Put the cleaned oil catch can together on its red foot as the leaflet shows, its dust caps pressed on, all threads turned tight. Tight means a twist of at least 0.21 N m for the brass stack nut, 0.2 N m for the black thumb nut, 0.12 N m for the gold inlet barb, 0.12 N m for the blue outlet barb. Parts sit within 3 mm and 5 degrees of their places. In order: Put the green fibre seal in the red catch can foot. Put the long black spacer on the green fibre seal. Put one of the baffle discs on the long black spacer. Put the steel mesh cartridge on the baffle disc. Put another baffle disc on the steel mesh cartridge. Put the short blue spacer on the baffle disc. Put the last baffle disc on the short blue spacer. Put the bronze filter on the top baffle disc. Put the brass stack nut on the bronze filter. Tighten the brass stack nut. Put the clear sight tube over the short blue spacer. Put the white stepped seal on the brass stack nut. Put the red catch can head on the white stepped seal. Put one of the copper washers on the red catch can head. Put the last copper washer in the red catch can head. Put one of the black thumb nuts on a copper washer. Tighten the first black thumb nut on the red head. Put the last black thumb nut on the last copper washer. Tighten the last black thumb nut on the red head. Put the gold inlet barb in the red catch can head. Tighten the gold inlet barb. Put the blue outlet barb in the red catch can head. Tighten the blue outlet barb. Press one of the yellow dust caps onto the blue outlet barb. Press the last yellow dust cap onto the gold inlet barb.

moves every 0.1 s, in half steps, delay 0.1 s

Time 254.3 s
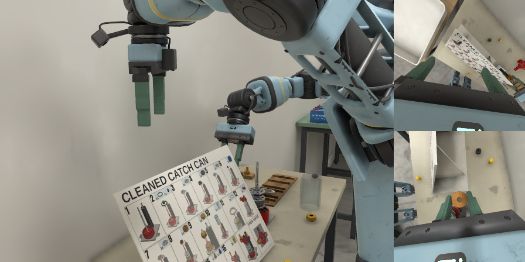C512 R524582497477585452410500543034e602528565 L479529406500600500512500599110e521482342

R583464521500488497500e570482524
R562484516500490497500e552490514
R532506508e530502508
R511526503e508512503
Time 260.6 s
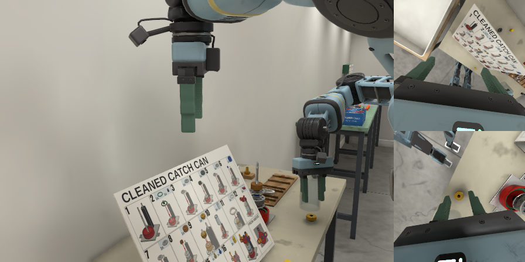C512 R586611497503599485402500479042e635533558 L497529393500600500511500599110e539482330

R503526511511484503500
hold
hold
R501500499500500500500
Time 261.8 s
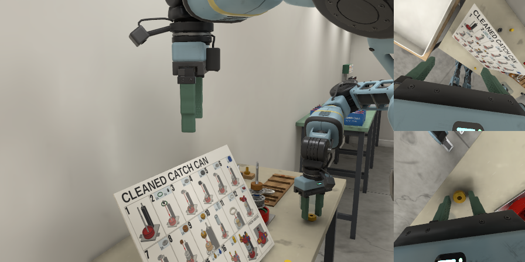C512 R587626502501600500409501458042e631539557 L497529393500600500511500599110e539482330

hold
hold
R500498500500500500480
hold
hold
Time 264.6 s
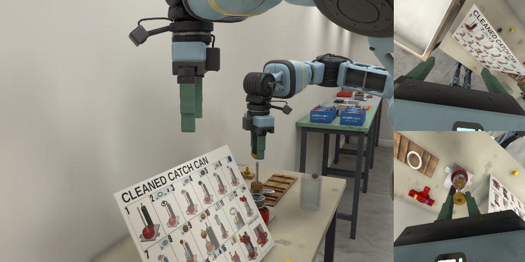C512 R544579503501600500527500404029e609516544 L497529393500600500512500599110e540482330

R500512500
hold
hold
hold
R500514500
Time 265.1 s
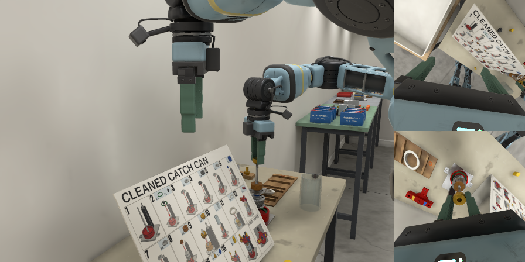C512 R544581503500600500527499404029e609517544 L497529393500600500511500599110e539482330

R500528500
R500538500
R499538501
R499538501
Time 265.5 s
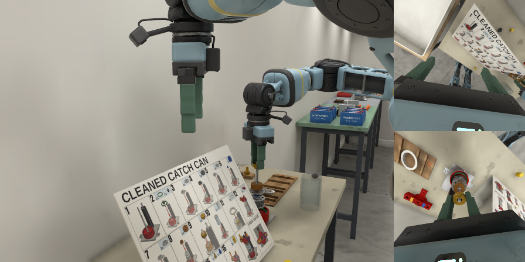C512 R544586503501600500527499404029e609520545 L497529393500600500511500599110e539482330

R500536500
R500534500501500501500
R500530500
R500518500
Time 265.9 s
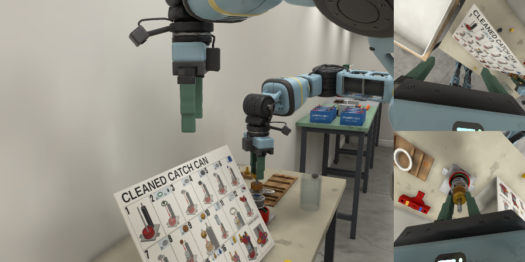C512 R544594503500600500527500404029e608524544 L497529393500600500511500599110e539482330

R500506500
hold
hold
R500504500500536500500
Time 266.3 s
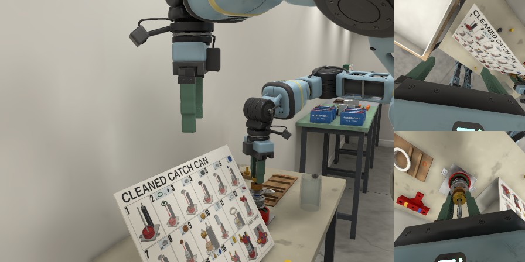C512 R544596503500600500527500404029e608525544 L497529393500600500511500599110e539482330

R500504500500576500500
R500504500500600500500e497494497
R500504500500612500500
R500504500500616500500
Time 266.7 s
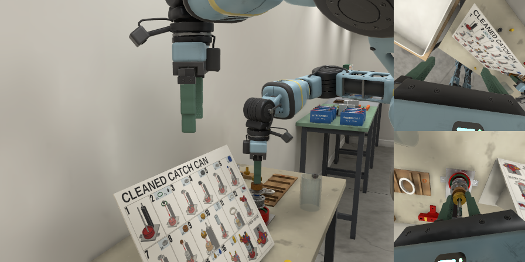C512 R544596503500600501473501404029e608525544 L497529393500600500512500599110e539482330

R500504500500618500500
R500504500499620501500e499496499
R499504501499622501500
R499502501500622500500
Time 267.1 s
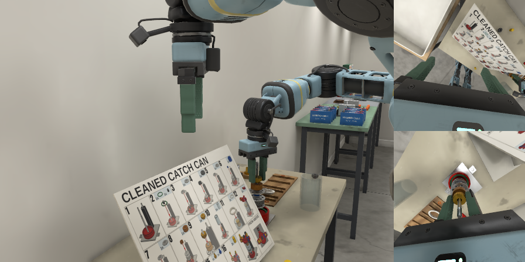C512 R544596503500600501415500448029e608524544 L497529393500600500511500599110e539482330

R499502501500622500500
R499502501499624501500e500494500
R500502500499624501500
R500502500500622500500
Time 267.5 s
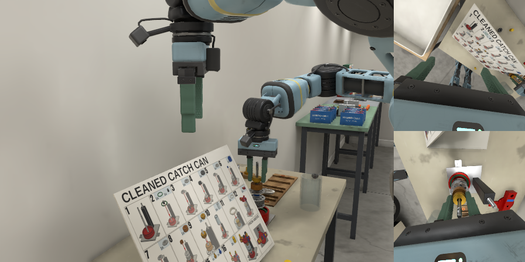C512 R544596503500600500410500544029e607523544 L497529393500600500511500599110e539482330

R500502500500622500500
R500502500500622500500e499494499
R501502501500624500500
R501502501500624500500
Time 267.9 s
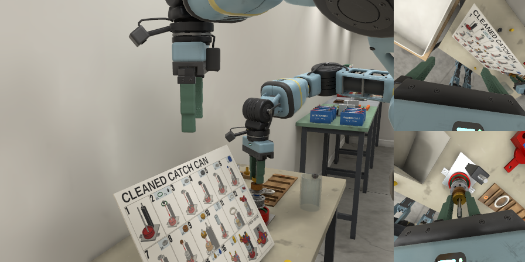C512 R544596503500600500467500594029e607522543 L497529393500600500512500599110e539482330

R501502501500620500500e499494499
R500502500500622500500
R500502500500622500500
R500502500500618500500
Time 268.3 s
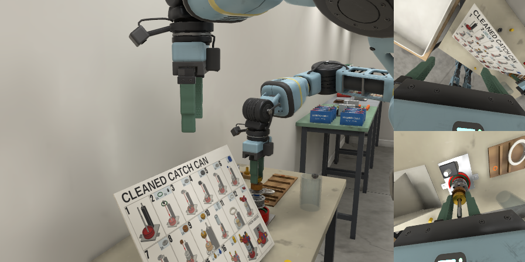C512 R544597503500600500563500577029e607521543 L497529393500600500511500599110e539482330

R500502500500616500500e499490499
R500502500500616500500
R500502500500616500500
R500502500500610500500
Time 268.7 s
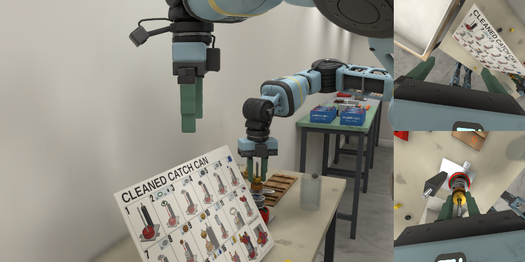C512 R544597503501600500599499513029e607520543 L497529393500600500511500599110e539482330

R500502500500600500510
R500502500500546500500e500492497
R500502500500470500500
R497498500500414500500
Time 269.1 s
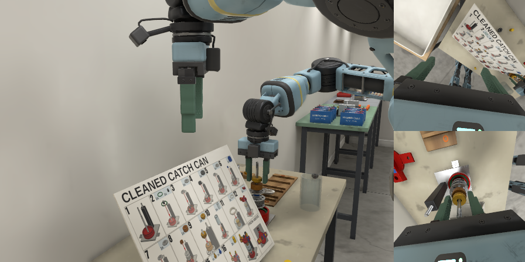C512 R544597503501600500590500456039e607519543 L497529393500600500511500599110e539482330

R500502500500388500500
R500500500500380500500
R500498500500378500500
R500500500500378500500e501502501
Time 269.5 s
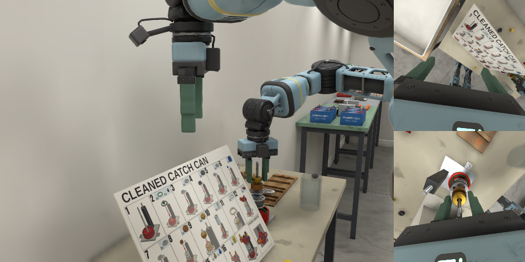C512 R544597503501600500594499535039e607520543 L497529393500600500511500599110e539482330

R500500500500378500500
R499498499500378500500
R499498499500380500500
R500500500500378500500
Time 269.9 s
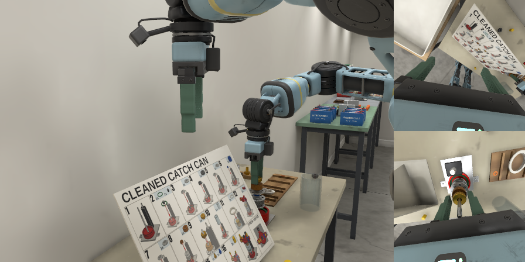C512 R544596503501600500532500595039e607521543 L497529393500600500511500599110e539482330

R503502500500378500500e501502501
R501500501500382500500
R500500500500384500500
R500500500500384500500
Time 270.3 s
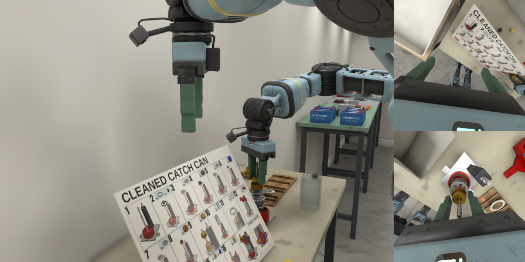C512 R544596503500600500447500585039e607522544 L497529393500600500511500599110e539482330

R500500500500384500500
R500500500500384500500e500500500
R500500500500384500500
R500500500500384500500
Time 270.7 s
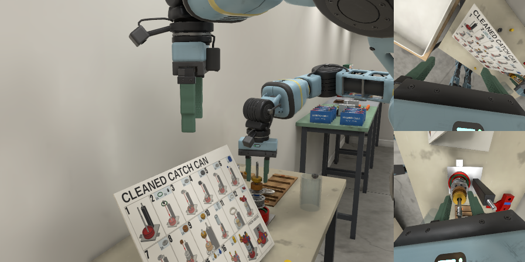C512 R544597503500600500401500516039e608523544 L497529393500600500511500599110e539482330

R500500500500384500500
R500500500500384500500
R500502500501384499500e499498499
R500502500501384499500
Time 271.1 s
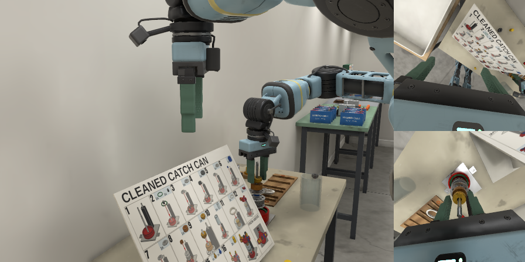C512 R544597503500600500423500436039e608525544 L497529393500600500511500599110e539482330

R500500500500384500500
R500500500500386500500
R500500500500392500500
R500500500500414500486
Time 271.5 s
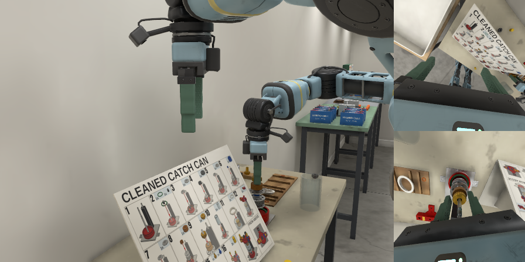C512 R544597503500600500497500400039e608525544 L497529393500600500511500599110e539482330

R500500500500482500500e499494499
R500500500500554500500
R499500501500596500500
R499500501500612500500
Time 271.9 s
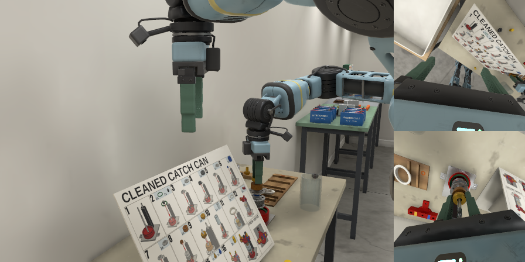C512 R544597503500600500495500400029e608525544 L497529393500600500511500599110e539482330

R499500501500616500500
R499500501500616500500e499492499
R499500501500616500500
R499500501500616500500
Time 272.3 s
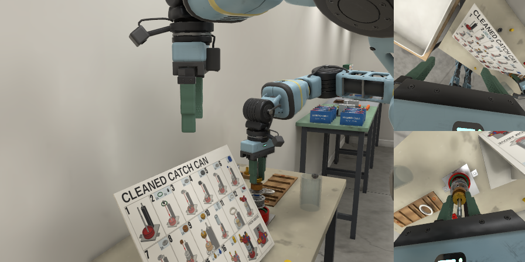C512 R544597503500600500422500438029e608525544 L497529393500600500511500599110e539482330

R499500501500616500500
R499500501500616500500
R499500501500616500500e499490499
R501500501500616500500
